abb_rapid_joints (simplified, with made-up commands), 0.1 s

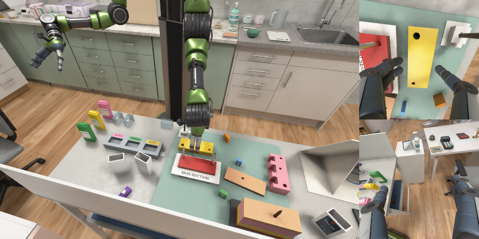R joints 29 3 91 64 -96 26, 581 -288 256, 77 28 -58, 34 -94 0, 126, tips 0 -75 146, 12 74 147, -12 74 147. L joints 34 24 45 -8 -108 -12, 422 469 59, 0 0 -100, -93 -37 0, 66, tips 0 42 145, 12 -41 147, -12 -41 147. Torso joints 830. Base. Camera 850 680 660, -58 -41 -70, -58 82 0
T_ROB_R: MoveAbsJ [29.2,3.2,90.8,64.0,-96.2,25.7], v10, fine, tool0;
T_ROB_R: g_MoveTo 126.1;
T_ROB_R: Set_thumb [0.0,-74.9,145.6];
T_ROB_R: Set_index [11.5,73.7,146.7];
T_ROB_R: Set_middle [-11.5,73.7,146.7];
T_ROB_L: MoveAbsJ [34.0,23.9,44.5,-8.1,-107.7,-11.9], v10, fine, tool0;
T_ROB_L: g_MoveTo 65.7;
T_ROB_L: Set_thumb [0.0,42.0,145.3];
T_ROB_L: Set_index [11.5,-40.8,147.0];
T_ROB_L: Set_middle [-11.5,-40.8,146.9];
Set_torso [829.8];
Set_base [0.0,0.0,0.0];

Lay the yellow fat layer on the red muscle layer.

T_ROB_R: MoveAbsJ [29.2,3.1,90.9,64.0,-96.2,25.7], v10, fine, tool0;
T_ROB_R: Set_index [11.5,73.6,146.8];
T_ROB_R: Set_middle [-11.5,73.6,146.8];
T_ROB_L: MoveAbsJ [34.0,26.2,37.7,-7.9,-103.3,-11.1], v300, fine, tool0;
T_ROB_L: g_MoveTo 66.8;
T_ROB_L: Set_thumb [0.0,42.4,145.3];
T_ROB_L: Set_index [11.5,-41.7,146.9];
T_ROB_L: Set_middle [-11.5,-41.6,146.9];
